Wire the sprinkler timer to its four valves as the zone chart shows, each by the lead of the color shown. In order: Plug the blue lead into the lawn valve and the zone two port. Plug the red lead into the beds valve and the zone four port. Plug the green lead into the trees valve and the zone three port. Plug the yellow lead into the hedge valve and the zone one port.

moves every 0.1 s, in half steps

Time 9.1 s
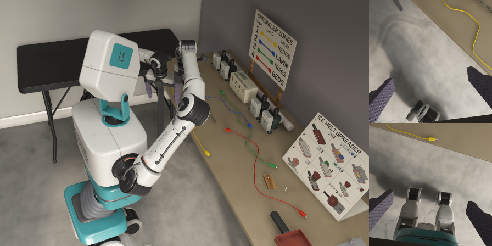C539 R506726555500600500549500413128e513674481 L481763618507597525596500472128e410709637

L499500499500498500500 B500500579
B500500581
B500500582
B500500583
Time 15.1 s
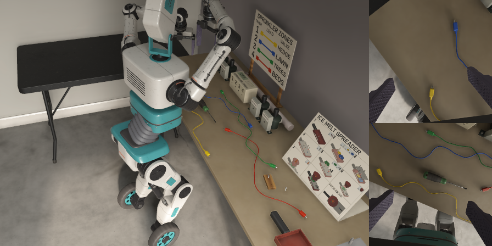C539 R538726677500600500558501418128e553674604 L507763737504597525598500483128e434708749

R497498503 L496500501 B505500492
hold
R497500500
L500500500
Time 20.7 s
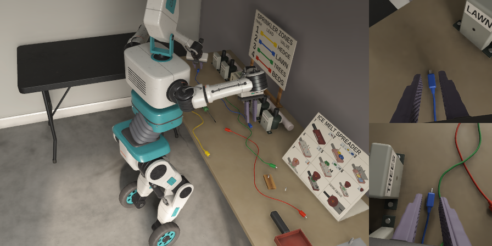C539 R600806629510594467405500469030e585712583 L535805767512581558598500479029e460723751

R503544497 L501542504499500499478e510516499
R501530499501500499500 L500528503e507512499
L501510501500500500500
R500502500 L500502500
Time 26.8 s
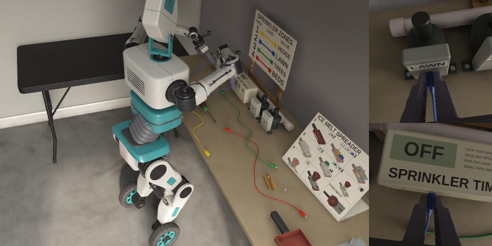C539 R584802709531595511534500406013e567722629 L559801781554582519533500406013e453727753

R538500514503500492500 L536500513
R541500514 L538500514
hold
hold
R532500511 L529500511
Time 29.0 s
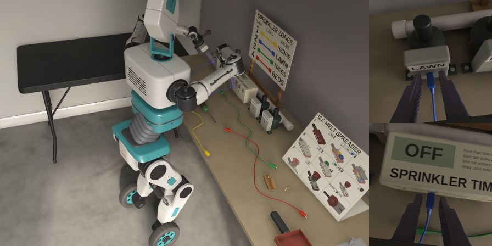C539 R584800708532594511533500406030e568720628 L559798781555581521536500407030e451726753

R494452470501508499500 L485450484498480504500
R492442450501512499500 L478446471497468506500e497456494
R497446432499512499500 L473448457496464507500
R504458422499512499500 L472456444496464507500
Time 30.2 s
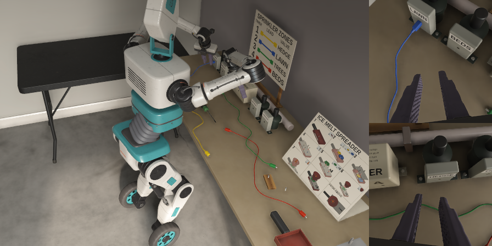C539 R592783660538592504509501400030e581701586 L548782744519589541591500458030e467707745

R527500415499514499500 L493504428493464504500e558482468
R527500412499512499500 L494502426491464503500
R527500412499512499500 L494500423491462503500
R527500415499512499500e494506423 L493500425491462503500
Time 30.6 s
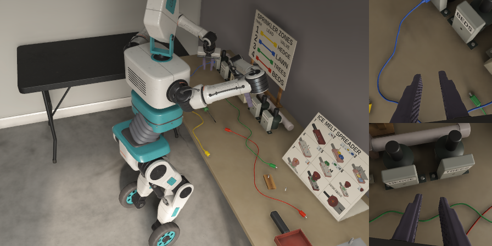C539 R598783640539592500499501400030e582702568 L546783727506592540599500486030e480704738

R527498415499512499500e488508423 L494502426492464500500
R526500413499512499500e486516420 L494502426492464500500
R526500413499512499500e483522423 L491502426492464500500
R526500413499512499500 L492500430492464500500
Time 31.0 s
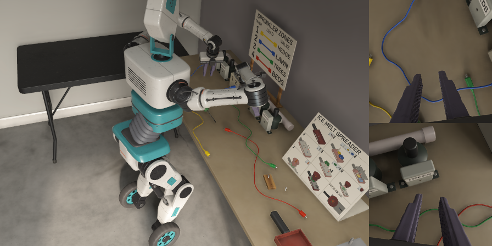C539 R604783621540591497490501400030e579706550 L545783710495594534599500514030e489703731

R520500419499514499500e481542427 L492500445493466498500
R518500428497514497500e484542441 L494500462493470498500
R515500448497512497500 L497502476494478497500
R508500471499508499500 L498502489496486498500
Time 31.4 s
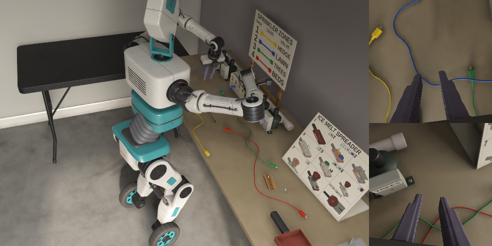C539 R608783605541591492481501402030e575714536 L543783701490595528593500536030e493703728

R503500486 L499500496
hold
hold
hold
R500500500 B500500496
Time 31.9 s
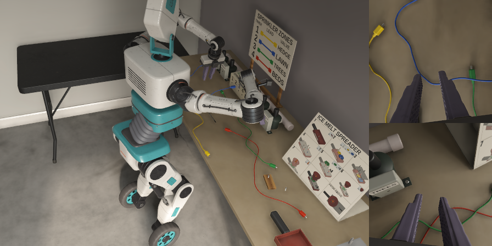C539 R608783604541591491479500402030e574714535 L543783700489596527592500538030e493703728

B500500485
B500500469
R500500497500502500500 L501500499 B500500454
B500500443
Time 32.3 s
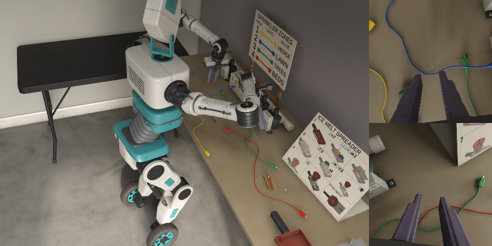C539 R606783591540591487470500405030e566714526 L550783693491596527595500530030e502703725

R499500499 L500500497 B500500436
R499500499 B500500433
L501500499 B500500434
B500500439
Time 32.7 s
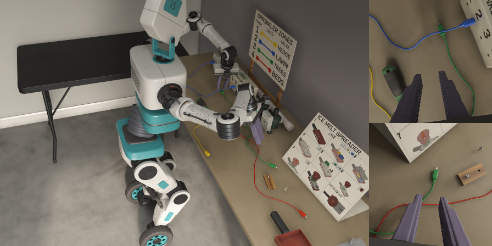C539 R599783566537591481453500412030e545715507 L562783677496596529599500513030e523703715

B500500448
L499500501 B500500460
B500500475
R501500501 L500500503
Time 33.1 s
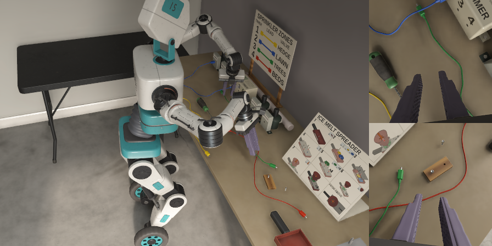C539 R589783547534591475440500420030e530715498 L570783661501596529600500497030e535703707

R503500503
L500500503
hold
hold
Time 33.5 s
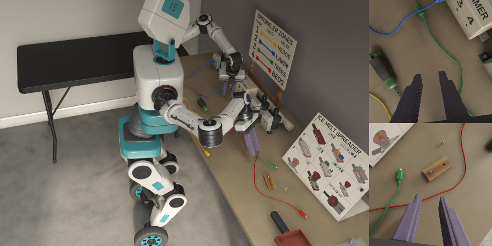C539 R590783547534591475440500420030e530714499 L570783662501596529600500497030e535703708

hold
R501500499
R509500486500504500500 L499500496499494499500
R521500470499508499500 L499500487497486500500
R537500449499512499500 L500500473494474500500
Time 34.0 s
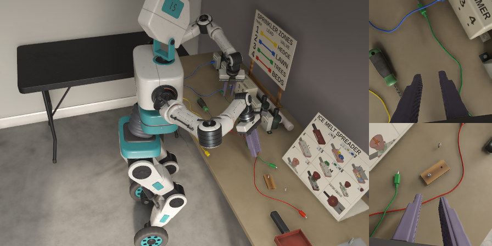C539 R592783544533590474438500422030e530715498 L570783661500596528600500502030e535703707

R549502432499512499500 L499502460494466500500
R554504425499510499500 L498504448493464498500
R554508425499510499500 L498508439493464498500
R554510425499510499500 L498516436492462497500
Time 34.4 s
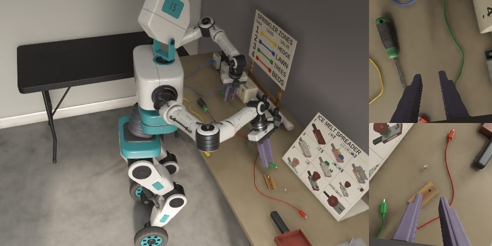C539 R603784528531590470431500427030e528718496 L569784650493597522596500529030e538705700

R555516427497510497500 L499522435492462497500
R553520428497510497500 L501526434492464497500
R552524430499510499500 L499532435493464496500
R552526430499510499500 L499536435493464496500
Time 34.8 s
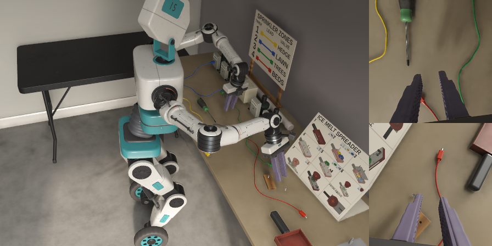C539 R615788512529590467426500433030e531720497 L569790635491599514583500556030e542709691

R552528430497510497500 L502536435493464496500
R552528430497510497500 L502534441495462494500
R550528431497510497500 L500532448495462494500e504510469
R547530439497510497500 L500530462495466494500e502506482
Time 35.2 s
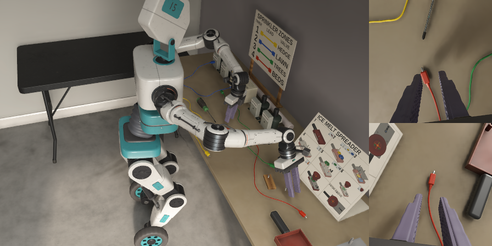C539 R627795496527589464420499439030e537722501 L569798622491599507564500577030e543713682

R540532449497510497500 L502526476495470494500e502506493
R527526467500510497500 L502518487496478496500
R513518485500508497500 L500508497497488497500
R504508496499504499500 L500502500
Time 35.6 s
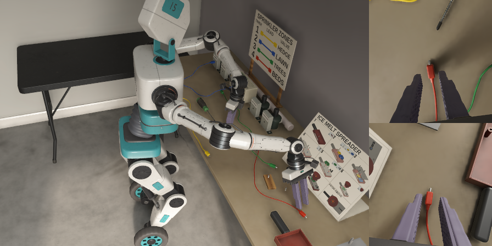C539 R633800487525589461416500446030e543724506 L569802618493600503549500587030e544714682

L501500501500498500500
hold
hold
R504516493 L499516501
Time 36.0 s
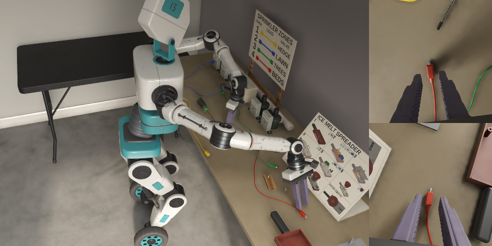C539 R633801487525588461416500446030e543724506 L570802618493600503549500587030e544714682

R509532489 L497532503
R509542492 L497542500
R504542496500500500478 L499542499500500500478
R501528499 L500528500
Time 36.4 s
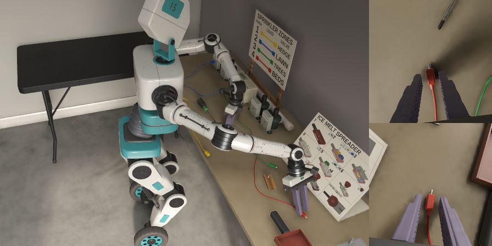C539 R634809486525588461416500446030e546728508 L569810618493600503549500587030e545718681

R500512500 L500512500
L500504500
hold
R500500500500500500494 L500502500500500500494
R500500500500500500494 L500502500500500500494
hold
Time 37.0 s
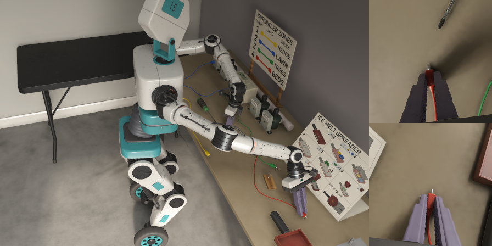C539 R634811486525588460416500446013e546729509 L569811618493600503549500587013e545719681

hold
R497484503 L498486504500504500500
R491466505500496500500 L494468511500510500500
R470450515500492500500 L486452526499520499500
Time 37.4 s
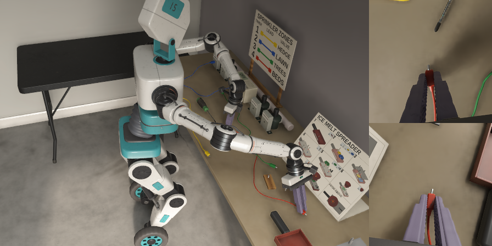C539 R633806487526588461417500444013e544727507 L568807620494600503553500585013e544717682

R450444525500490500500 L477448543500530500500
R437448535500488500500 L470448561501532501500
R434454540501488501500 L465450574501532501500
R433456546501490501500 L466450581500532500500
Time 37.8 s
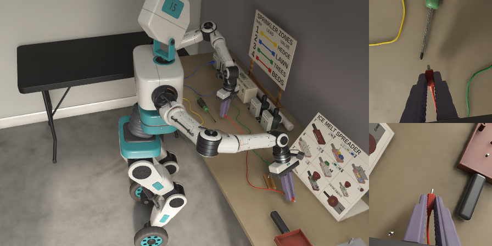C539 R619794495530588464423501437013e530724496 L561795634496600505573500569013e540709697

R435456550500492503500 L467450582501532501500
R437456553500492503500 L467452582501532501500e459470576
R443458556501490501500 L469452584501532501500
R448458562500490500500 L470452585501532501500
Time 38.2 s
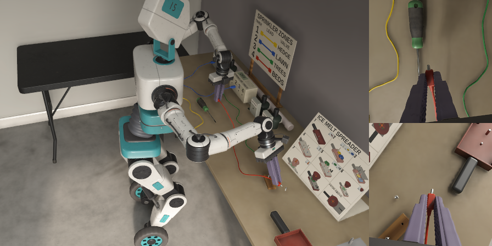C539 R606784507533588466428501431013e520725491 L554784653498600505587500549013e531702716

R454458568499490501500 L473452585501532501500
R461458572500490503500 L476454585501530501500
R468458577501490501500e515474510 L477456587503530503500
R477460581501490501500 L479460588503534503500
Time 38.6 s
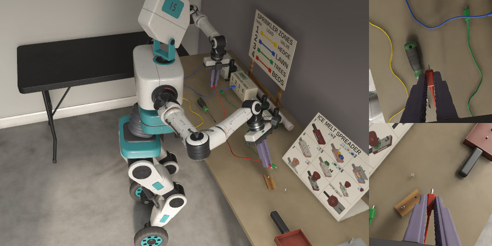C539 R598776521535588468433500426013e520723491 L550775670498600506596500529013e517702733

R484464583500490503500 L482466583501534501500
R493470580500490503500 L486474567501530501500e446508542
R500476574500488500500 L493482548501528501500
R504484551501490499500 L496490528503520500500
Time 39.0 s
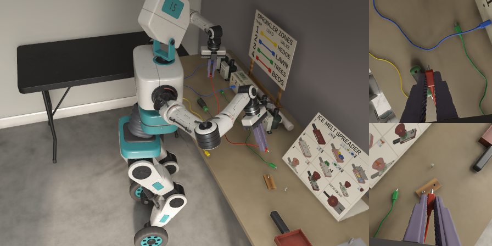C539 R596768540538588471440499420013e528715497 L546769685500600507600500503013e505704743

R505490531503492500500 L498494515501512499500
R502496514 L500496506500506500500
R501500504500498500500
hold
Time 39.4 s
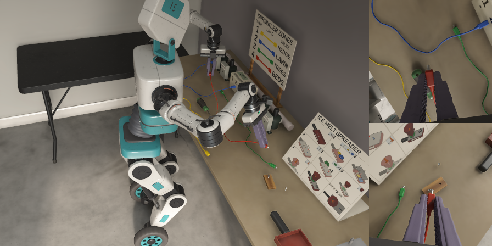C539 R596768543538588473442500419013e530714498 L546768687500600507600500499013e504705744

hold
B500500502
B500500511
B500500528
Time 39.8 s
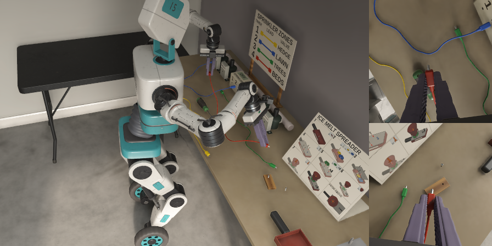C539 R598768546539588474444500417013e531714499 L544768688500600507600500502013e502705744

R500498503 L499502501 B500500543
R501498504 B500500549
L499500501 B500500543
B500500527
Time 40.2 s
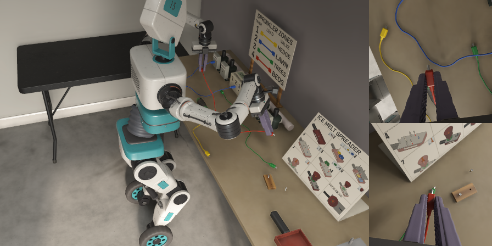C539 R607767563542588478455500411013e547714510 L535769698499600507599500514013e485705748

hold
R499500496 L501500499
L501500499
R500500500
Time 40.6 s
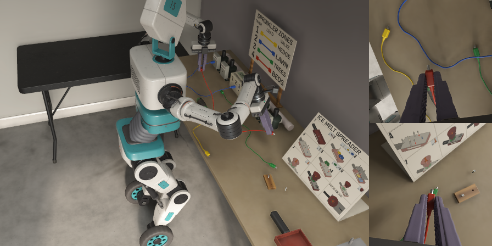C539 R607768565542588479456500410013e549714510 L534769699499600507599500516013e483705748

hold
hold
hold
hold
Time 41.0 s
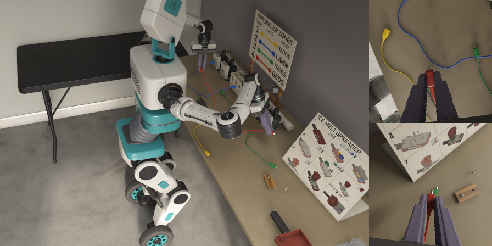C539 R607768565542588479456500410013e549714510 L534769699499600507599500516013e483705748

R498500518500494500500 L503502503500506500500
R494500541500486500500 L505504509500514500500
R486500570500482500500 L511510520500522500500
R480502596500480500500 L515514530500530500500
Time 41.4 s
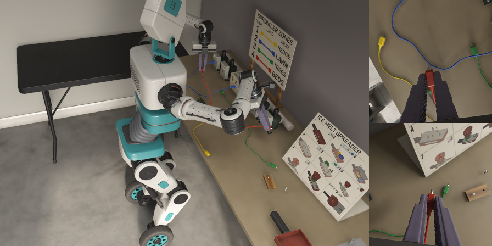C539 R605768577544588484466500406013e552712514 L536770702500600507600500503013e482706749

R477506607500480500500e542466565 L521522540500534500500
R475512608501482501500e540466572 L524526549500534500500
R475518605501482501500 L524530552501534499500
R474524604503482500500 L524532555501534499500
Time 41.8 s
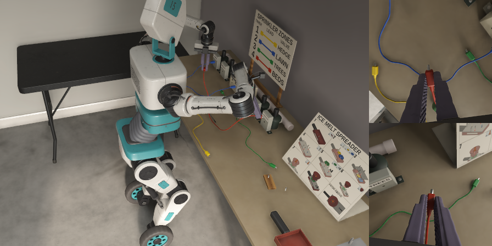C539 R600770598546588489478499403013e561705531 L540775711501600507598500479013e479712752

R472532602503482500500 L524532555500534500500
R474534601500482500500 L522532553500534500500
R474536601500482500500e528498589 L522532553501534499500
R475536602503480500500e521502587 L524532555501534499500
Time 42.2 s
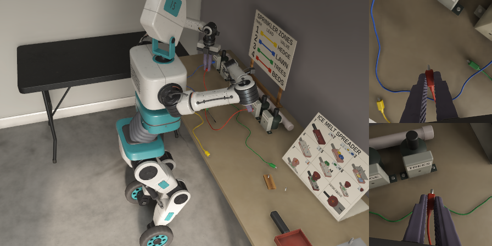C539 R593779623547588496493499400013e569704550 L546784725503600506588500452013e477717754

R475536600503482500500 L525532553500534500500
R475534600500482500500 L527532552500534500500
R478534603500482500500 L529534552501534499500
R478534603503482500500 L531534551501534499500
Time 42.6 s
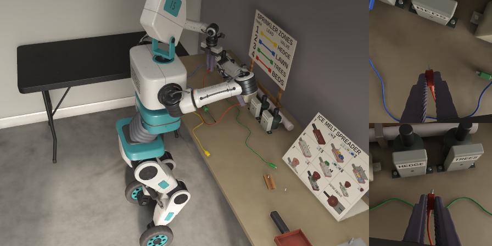C539 R589786643547588501505499400013e572707571 L551790735504600505574500433013e477721755

R481536603503482500500 L534532548501534499500e511506498
R484536603501482499500 L535530544501534499500
R489534603501482499500 L538530541501534499500
R495534603501480499500 L538532535500534500500
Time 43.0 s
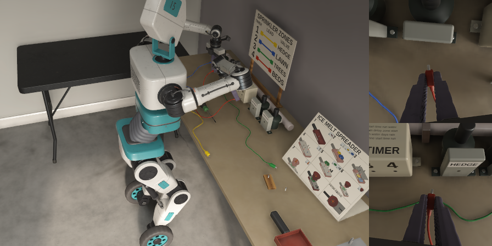C539 R585794666546588508518500402013e570714590 L559797745505600504554500416013e481723754

R505536594500480500500 L532528525500532500500
R514534580501482501500 L523522516501528499500
R516524556503486500500 L515514508500520497500
R515516530501488499500 L508508503501512499500
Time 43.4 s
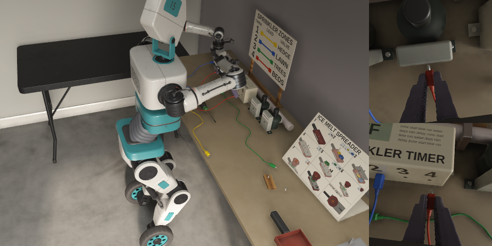C539 R587801685544589514532500405013e566721603 L565803750507600502535500406013e485726753

R510508510
R504502502
hold
hold
R506498503 L504500504499500499500
